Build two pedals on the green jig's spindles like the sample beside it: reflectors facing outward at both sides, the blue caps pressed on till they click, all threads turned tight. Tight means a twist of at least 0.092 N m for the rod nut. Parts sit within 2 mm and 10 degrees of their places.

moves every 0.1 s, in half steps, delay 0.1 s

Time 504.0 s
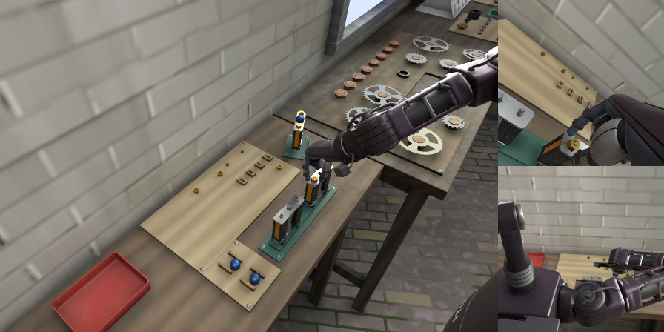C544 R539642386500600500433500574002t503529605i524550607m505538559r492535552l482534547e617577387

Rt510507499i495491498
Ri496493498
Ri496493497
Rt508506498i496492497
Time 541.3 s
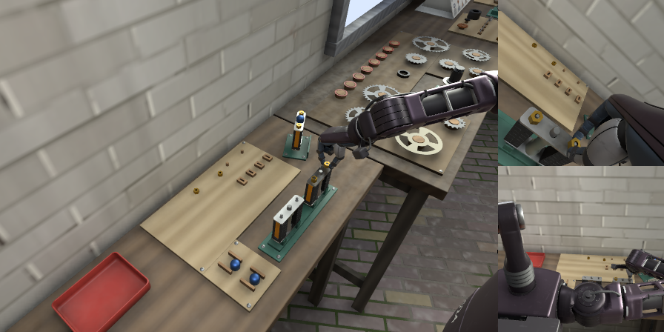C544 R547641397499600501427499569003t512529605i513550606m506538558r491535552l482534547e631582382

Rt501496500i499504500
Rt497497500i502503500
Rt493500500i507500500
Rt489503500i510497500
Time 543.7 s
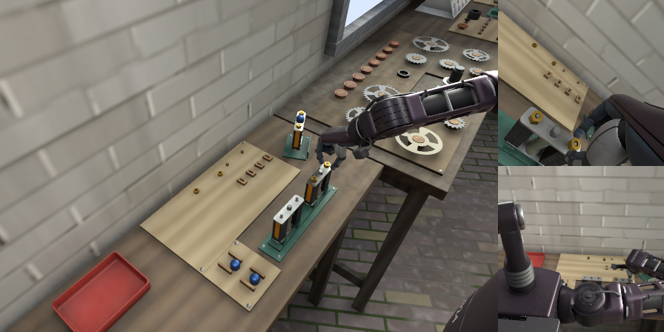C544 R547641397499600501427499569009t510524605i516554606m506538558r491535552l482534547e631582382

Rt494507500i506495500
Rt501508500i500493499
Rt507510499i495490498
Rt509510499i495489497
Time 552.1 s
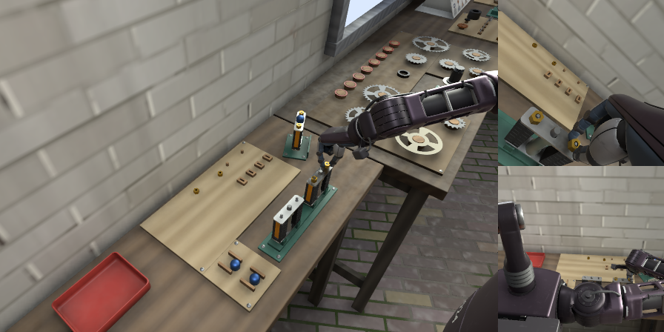C544 R547641397499600501427499569000t505532604i520547606m506538558r491535552l482534547e631582382

Ri497493497
Rt508508498i496492497
Rt508508497
Rt508509497i497491497
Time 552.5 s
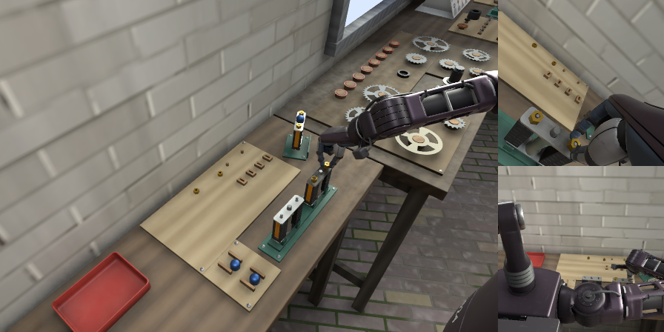C544 R547641397499600501427499569000t508530605i517548606m506538558r491535552l482534547e631582382

Rt508510496
hold
Rt503500500i498500500
Rt502497500i498503499
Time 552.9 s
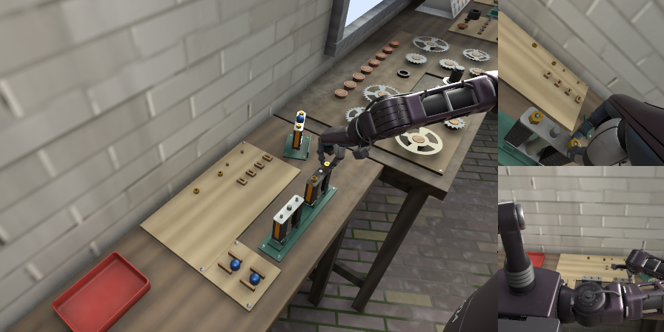C544 R547641397499600501427499569002t512529605i514550606m506538558r491535552l482534547e631582382

Rt502495500i499504499
Rt500496499i501503499
Rt495499500i505501500
Rt490502500i508498500
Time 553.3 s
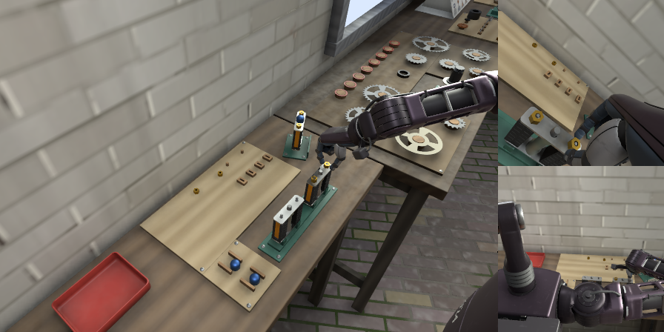C544 R547641397499600501427499569009t513525604i514554605m506538558r491535552l482534547e631582382

Rt489505500i509496500
Rt494506500i506495500
Rt501508499i501493499
Rt507510499i496490498
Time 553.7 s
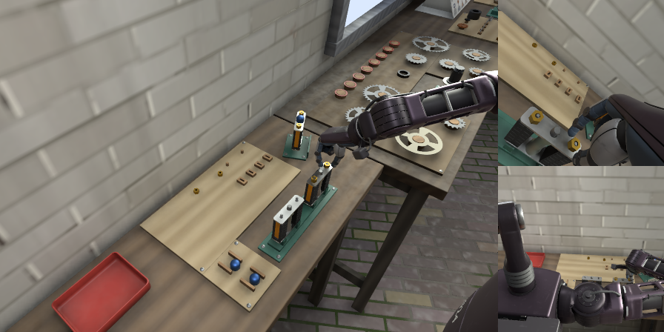C544 R547641397499600501427499569002t502529605i523549606m506538558r491535552l482534547e631582382

Rt509510498i495489497
Rt509506499i496493498
hold
Ri497493497
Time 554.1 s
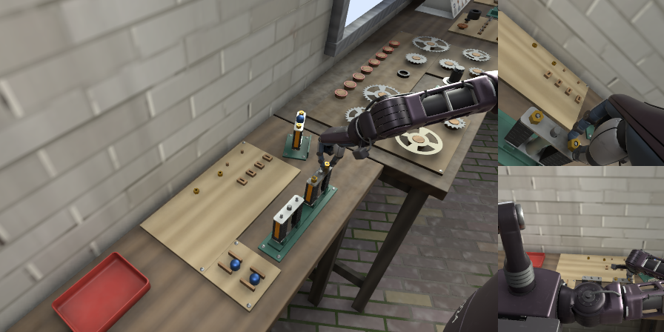C544 R547641397499600501427499569000t505532605i520547606m506538558r491535552l482534547e631582382

Rt508508498i496493497
Rt508508497
Rt509509497i497492497
Ri498491497
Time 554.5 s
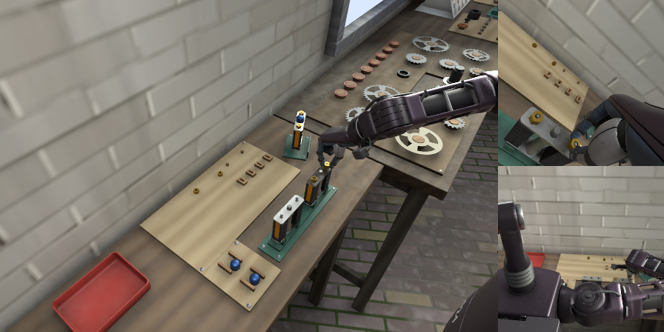C544 R547641397499600501427499569001t508530605i517549606m506538558r491535552l482534547e631582382

hold
hold
Rt502498500i498501500
Rt502495499i498504499
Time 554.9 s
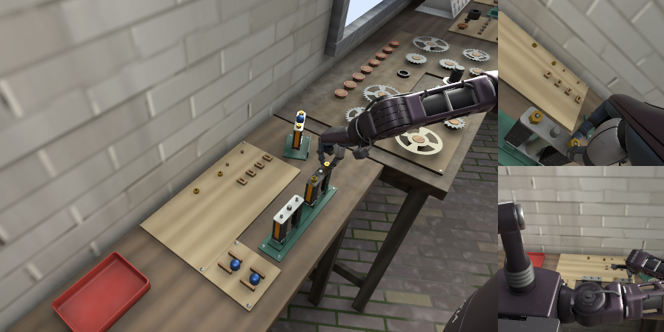C544 R547641397499600501427499569002t512529605i514550606m506538558r491535552l482534547e631582382

Rt501496499i499504499
Rt497497500i503503500
Rt492501500i508500500
Rt489504500i510497500
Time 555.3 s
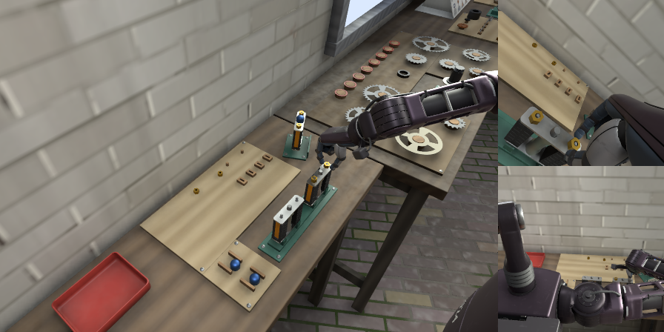C544 R547641397499600501427499569009t511525605i515554606m506538558r491535552l482534547e631582382

R498500499t492506500i508494500
Rt498507500i502493499
Rt505509499i497491498
Rt508510499i494489497
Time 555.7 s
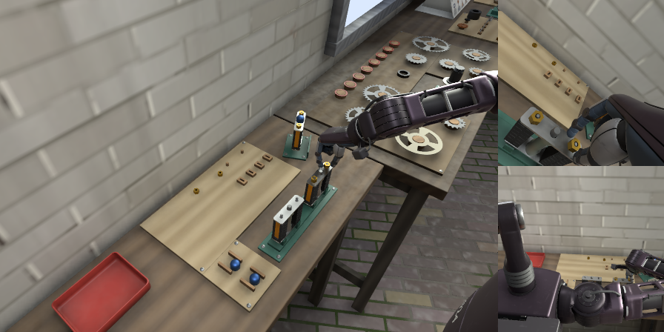C544 R547641397499600501427499569000t503531605i523547605m506538558r491535552l482534547e631582382

Rt509507499i496493498
hold
R500500498t509506498i497494497
Rt509507498i497493497
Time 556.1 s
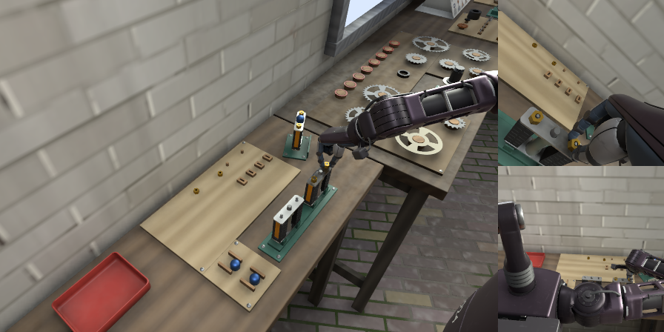C544 R547641397499600501427499569000t506531605i520547606m506538558r491535552l482534547e631582382

Ri496492497
Rt508509497
Ri497491497
Rt507510496
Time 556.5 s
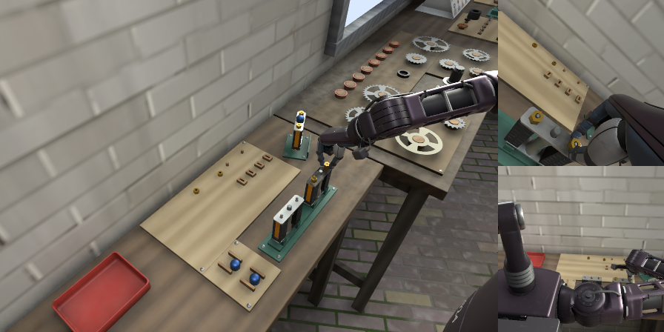C544 R547641397499600501427499569002t510529605i516549606m506538558r491535552l482534547e631582382

Rt506511496
Rt503500500i499501500
Rt502497500i499504500
Rt501496500i499505500
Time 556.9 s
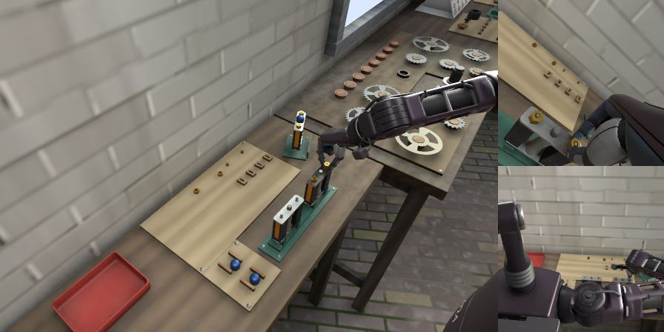C544 R547641397499600501427499569004t513528605i514551606m506538558r491535552l482534547e631582382

Rt498497499i501503499
Rt493499500i505501500
Rt489503500i509497500
Rt490505500i510495500
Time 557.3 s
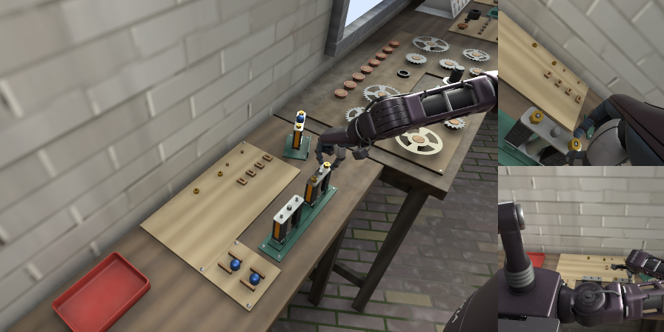C544 R547641397499600501427499569009t509525605i516554606m506538558r491535552l482534547e631582382

Rt495506499i505494499
Rt503508499i499492498
Rt508510499i495490498
Rt508510499i495490498
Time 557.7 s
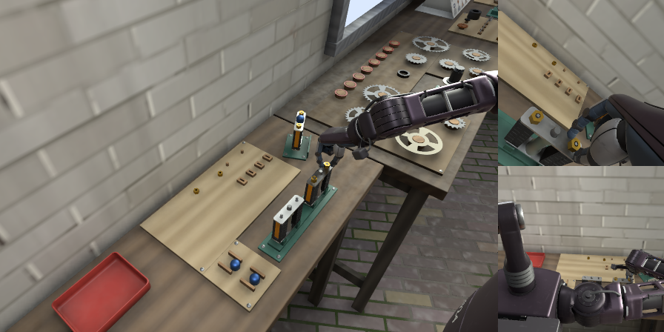C544 R547641397499600501427499569000t503532604i522546605m506538558r491535552l482534547e631582382

Rt509506499i497494498
Ri497494497
Rt509506498i497494497
Rt509507498i496493497
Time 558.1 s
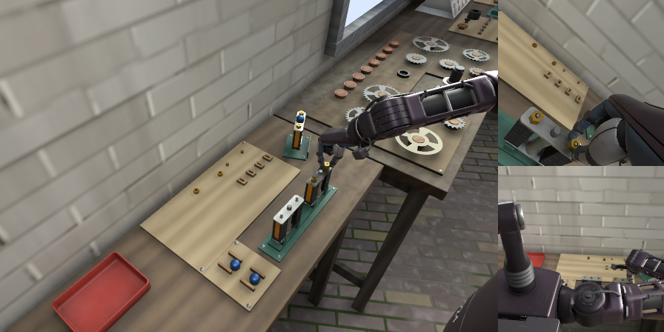C544 R547641397499600501427499569000t506531605i519547606m506538558r491535552l482534547e631582382

hold
Rt508509497i497491497
Ri498491497
Rt507511496
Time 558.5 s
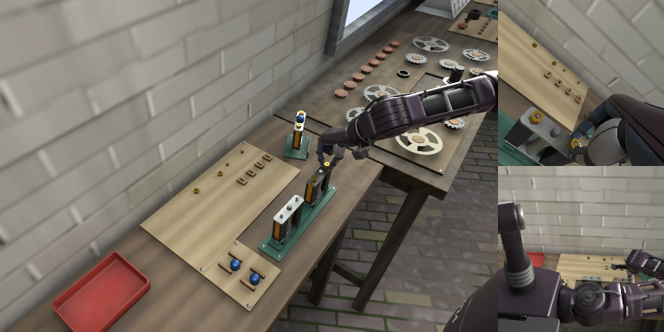C544 R547641397499600501427499569002t510529605i515549606m506538558r491535552l482534547e631582382

hold
Rt503498500i499502500
Rt502495500i499505500
Rt500496500
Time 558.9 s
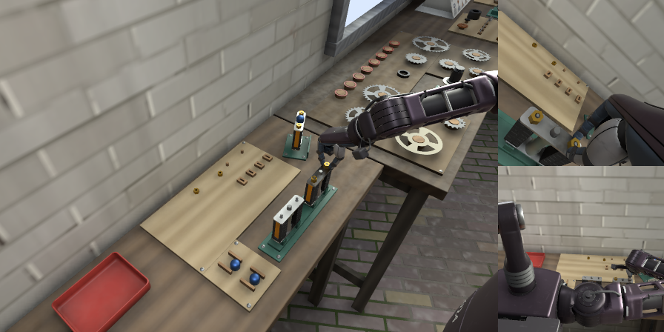C544 R547641397499600501427499569004t513528605i513551606m506538558r491535552l482534547e631582382

Rt495498500i503502500
R500500498t491501500i508499500
Rt489505500i510496500
Rt493506499i507495499
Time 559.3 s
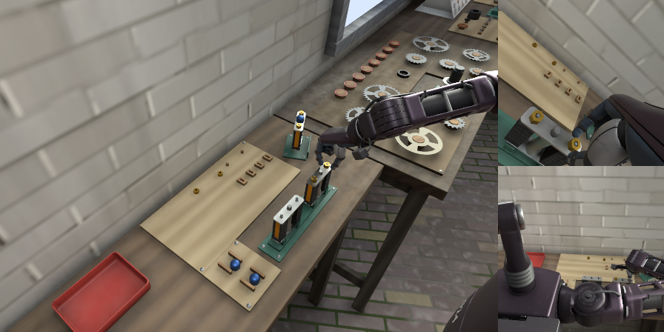C544 R547642397499600501427499569008t507525605i519553606m506538558r491535552l482534547e631582382

Rt499508500i501493499
Rt506509499i497490498
Rt509510498i495489497
Rt509506499i496493498
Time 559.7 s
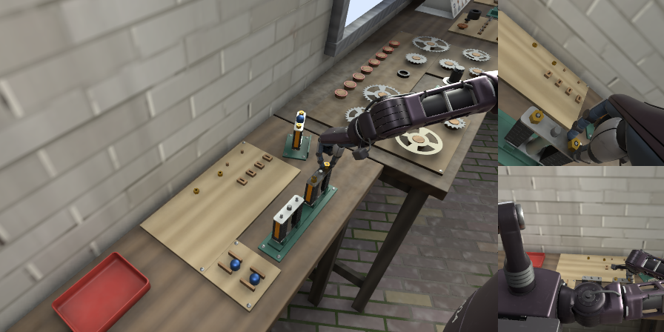C544 R547642397499600501427499569000t504533605i522546606m506538558r491535552l482534547e631582382

hold
Rt509506498i497493497
Ri497493497
Rt508508497i496492496
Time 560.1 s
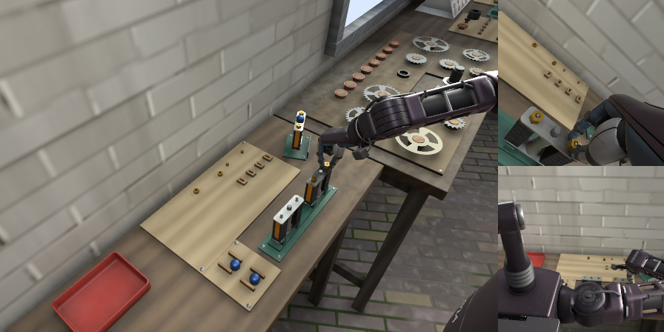C544 R547642397499600501427499569000t507531605i519548606m506538558r491535552l482534547e631582382

Rt508509497
Rt508510497i497491497
hold
hold
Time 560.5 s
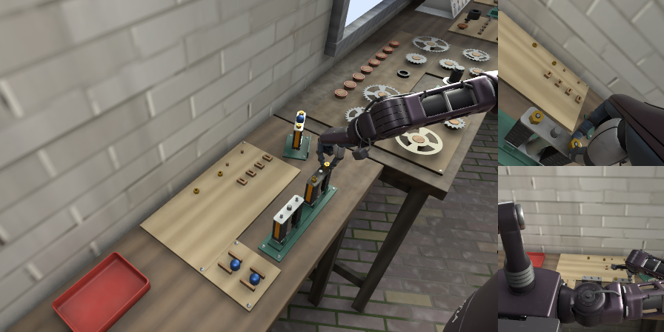C544 R547642397499600501427499569002t511529605i514550606m506538558r491535552l482534547e631582382

Rt502499500i499501500
Rt502496499i499504499
Rt501496499i499504499
Rt498497500i503503500
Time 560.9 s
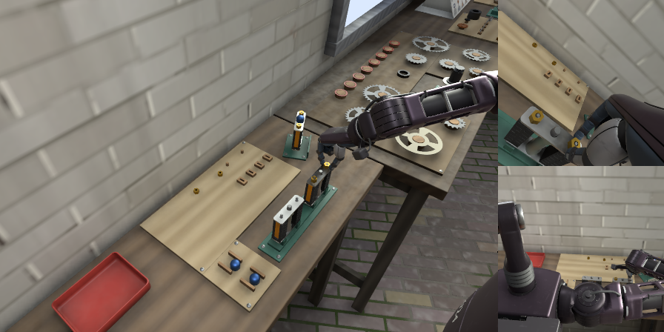C544 R547642397499600501427499569006t513527605i513552606m506538558r491535552l482534547e631582382

Rt493500500i507500500
Rt490503500i510497500
Rt490505500i508495500
Rt496506500i503494500
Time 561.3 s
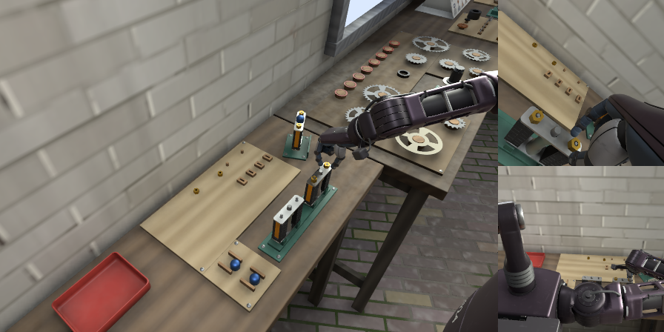C544 R547642397499600501427499569006t505527605i521552606m506538558r491535552l482534547e631582382

Rt503509499i498492498
Rt508511498i495489497
Rt510507499i496492498
hold
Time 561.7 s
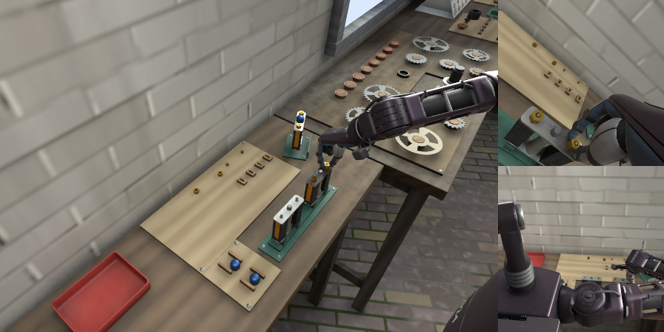C544 R547642397499600501427499569000t505533604i521546606m506538558r491535552l482534547e631582382

Ri497493497
Rt508507498i496493497
Rt508508498
Rt508508497i496492497
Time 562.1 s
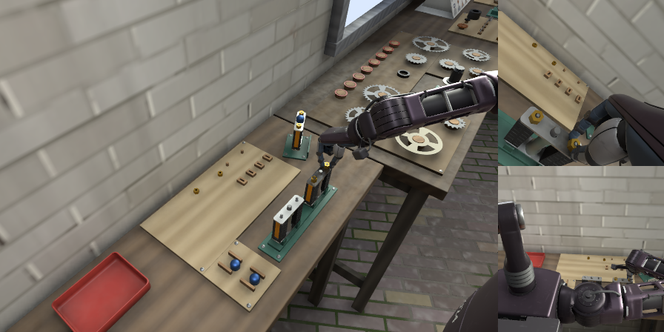C544 R547641397499600501427499569000t507531605i519548606m506538558r491535552l482534547e631582382

Rt508509497
Rt508510496
hold
Rt503500500i498501500
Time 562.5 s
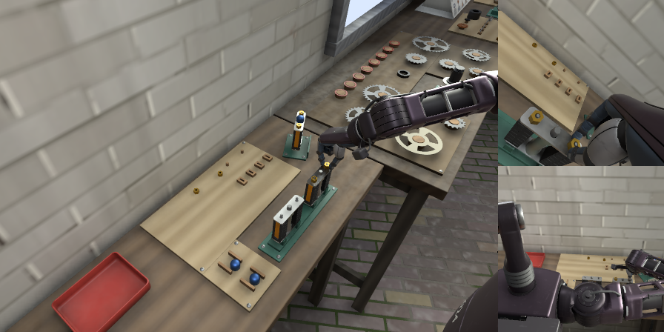C544 R547642397499600501427499569002t511529605i515549606m506538558r491535552l482534547e631582382

Rt502497500i498503500
Rt502496500i498505500
Rt500497499i501503499
Rt495499500i505501500
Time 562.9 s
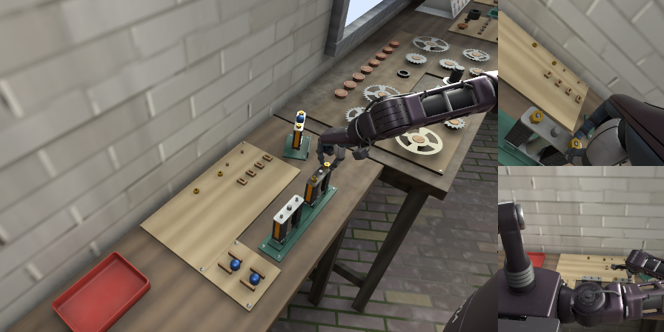C544 R547642397499600501427499569008t513525605i513553606m506538558r491535552l482534547e631582382

Rt490502500i509498500
Rt489505500i509496500
Rt494506500i506494499
Rt501508500i500493499
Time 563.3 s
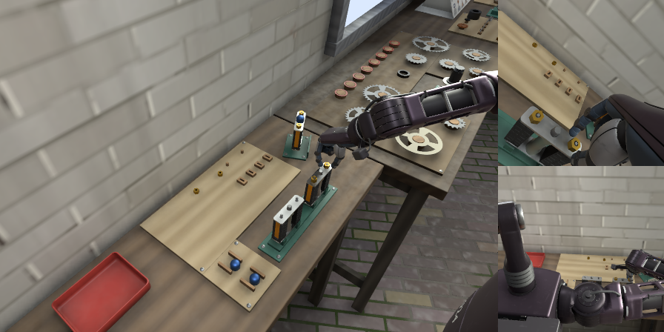C544 R547642397499600501427499569004t503528605i522551606m506538558r491535552l482534547e631582382

Rt507510499i496490498
Rt509510498i495490497
Rt509506499i496493498
hold
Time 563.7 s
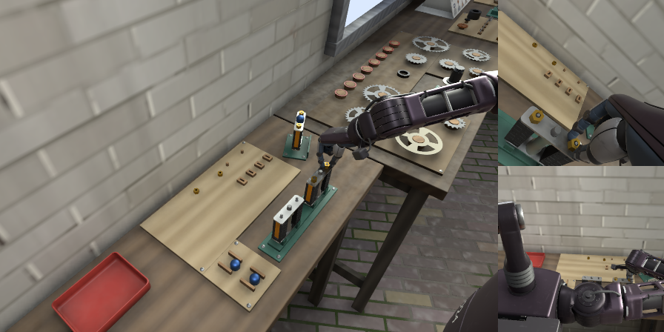C544 R547642397499600501427499569000t504533605i521546606m506538558r491535552l482534547e631582382

Rt509506498i497493497
Ri497492497
Rt508508497i496492496
Rt508509497
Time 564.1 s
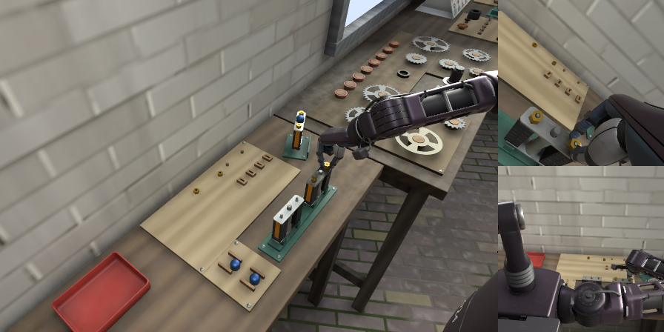C544 R547642397499600501427499569000t507530605i518548606m506538558r491535552l482534547e631582382

Rt508510497
Ri499491497
Rt506511496
Rt502499499i498502500
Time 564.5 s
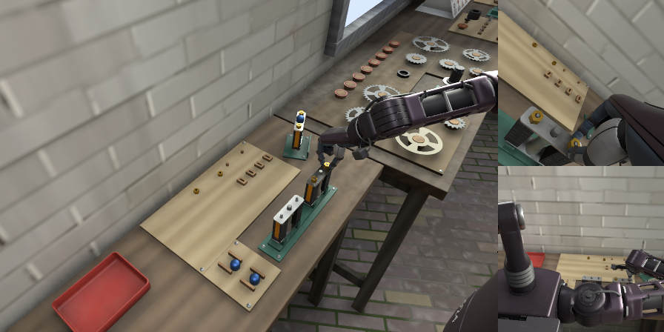C544 R547642397499600501427499569002t512529605i514550606m506538558r491535552l482534547e631582382

Rt502496500i499504500
Rt500496500
Rt496497500i503502500
Rt492500500i508500500
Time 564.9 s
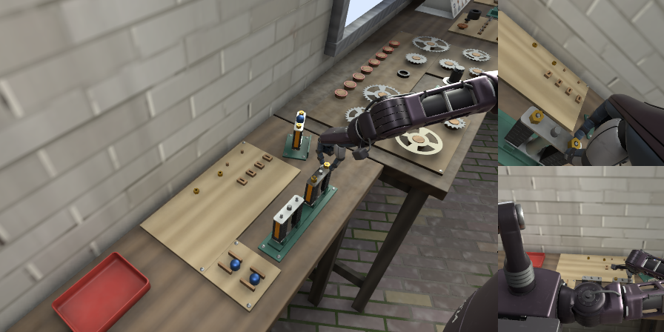C544 R547642397499600501427499569008t513526605i513553606m506538558r491535552l482534547e631582382

Rt489504500i510497500
Rt492506500i508495500
Rt498507499i502493499
Rt505509499i497491498
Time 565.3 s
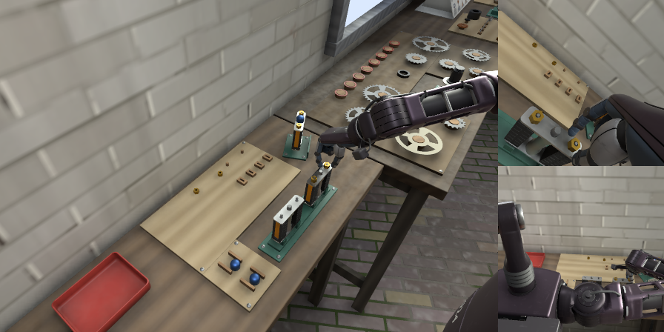C544 R547642397499600501427499569003t502529605i523550606m506538558r491535552l482534547e631582382

Rt508510499i495489497
Rt509506499i496493498
hold
Ri497494497
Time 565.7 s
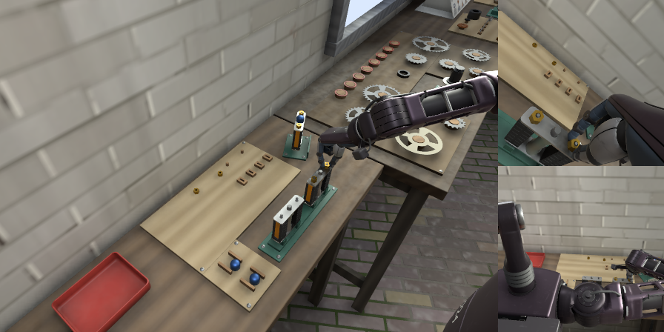C544 R547641397499600501427499569000t505532605i520546606m506538558r491535552l482534547e631582382

Rt509507498i497493497
Ri496493497
Rt508509497
Rt508510497i497491497
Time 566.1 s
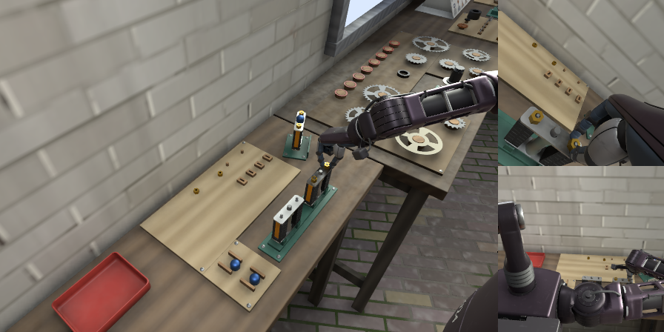C544 R547642397499600501427499569001t508530605i517548606m506538558r491535552l482534547e631582382

hold
R500500498t507511496
Rt503499500i499500500
Rt502496499i499503499
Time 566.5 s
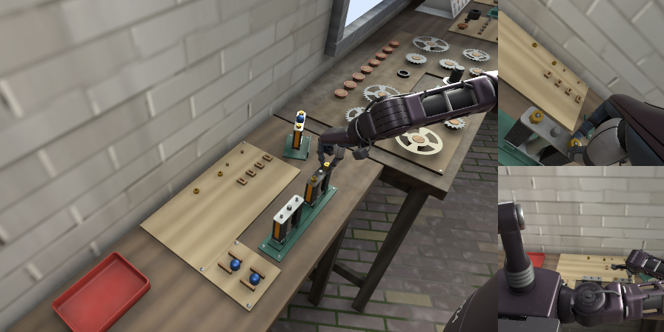C544 R547642397499600501427499569003t512529605i514550606m506538558r491535552l482534547e631582382

Rt502495499i499504499
Rt498497499i501503499
Rt493499500i505501500
Rt489503500i509498500
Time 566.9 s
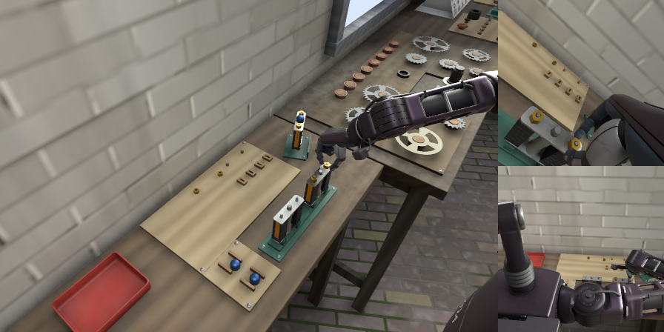C544 R547642397499600501427499569009t512525604i514554605m506538558r491535552l482534547e631582382

Rt490505500i509495500
Rt495507500i505494500
Rt502508500i499492499
Rt507510499i495490498
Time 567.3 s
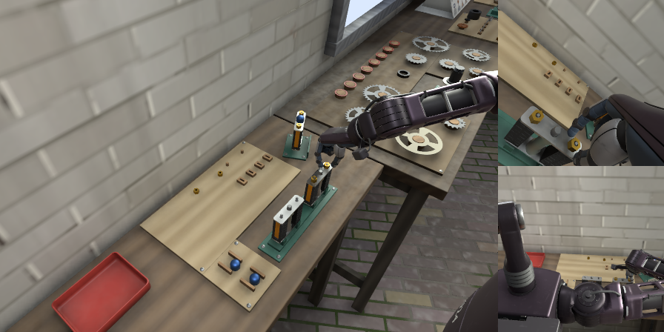C544 R547642397499600501427499569000t503531604i523548606m506538558r491535552l482534547e631582382

Rt509510499i495490497
Rt509506499i497494498
Ri497494498
Rt509506498i497493497
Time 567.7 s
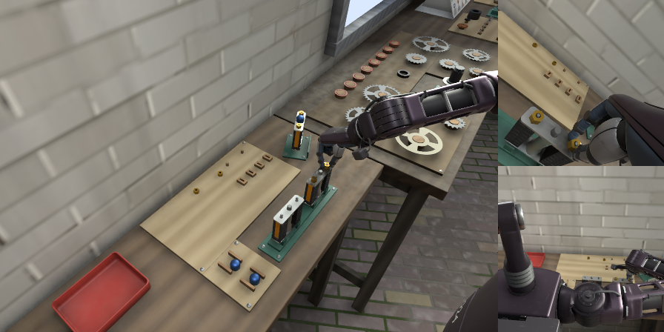C544 R547642397499600501427499569000t505532605i520547606m506538558r491535552l482534547e631582382

Rt509507498i497493497
Rt509508497i497492496
Ri497491497
Rt508510497i497491497
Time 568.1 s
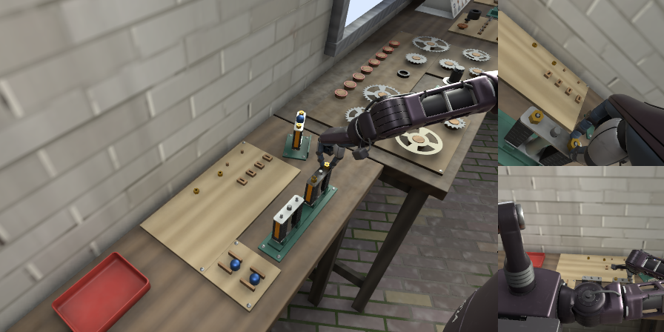C544 R547642397499600501427499569001t509530605i517549606m506538558r491535552l482534547e631582382

hold
hold
Rt502498500i499502500
Rt502495500i499505500
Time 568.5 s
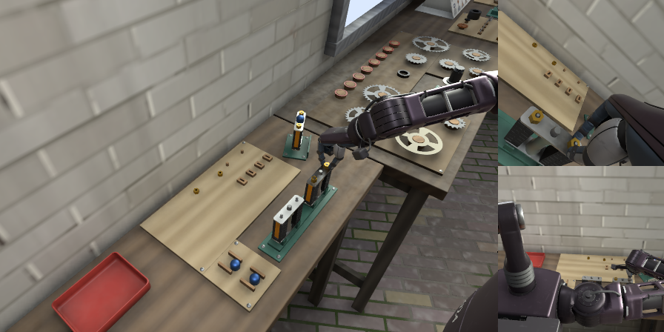C544 R547642397499600501427499569002t512529605i513550606m506538558r491535552l482534547e631582382

Rt501496499i500504499
Rt496498499i504502499
Rt491501500i508499500
Rt489504500i510496500
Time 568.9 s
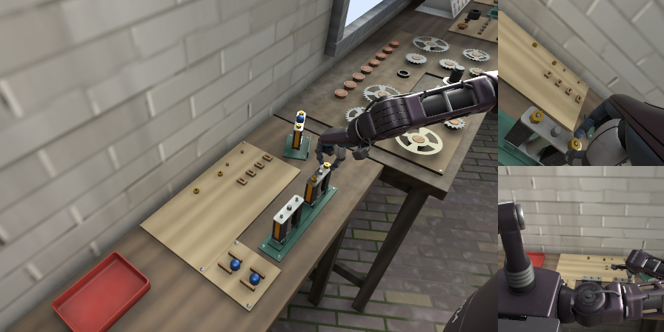C544 R547642397499600501427499569008t509525604i517554606m506538558r491535552l482534547e631582382

Rt493506500i507495500
Rt499508499i501493499
Rt505510499i496491498
Rt508510498i495489497
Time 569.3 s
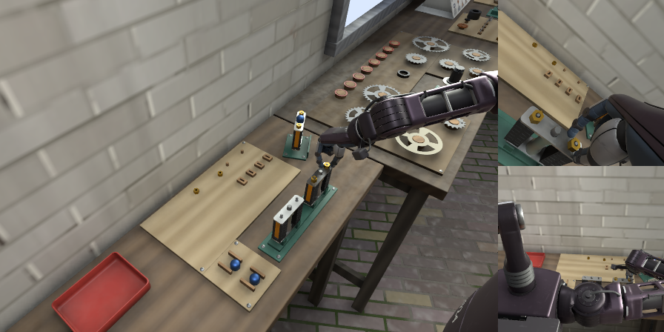C544 R547642397499600501427499569000t503532604i523547605m506538558r491535552l482534547e631582382

Rt509506499i496493498
hold
Rt509506499
Rt509507498i497493497
